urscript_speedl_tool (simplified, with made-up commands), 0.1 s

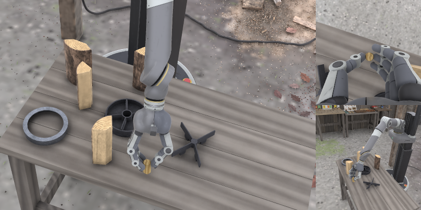R 76 1293 893, -3 87 -49, -100 0 6, 20, tips 0 -20 174, 30 18 176, 0 23 179, -30 18 176. Camera 1369, 6 75 65, 100 -8 0

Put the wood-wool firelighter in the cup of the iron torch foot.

speedl(in_tool([-0.178, 0.045, -0.163, 0.27, 0.03, -0.51]), a=5)
rq_move(247)
set_thumb([0.000, 0.000, 0.000])
set_index([0.000, 0.000, 0.000])
set_middle([0.000, 0.000, 0.000])
set_ring([0.000, 0.000, 0.000])
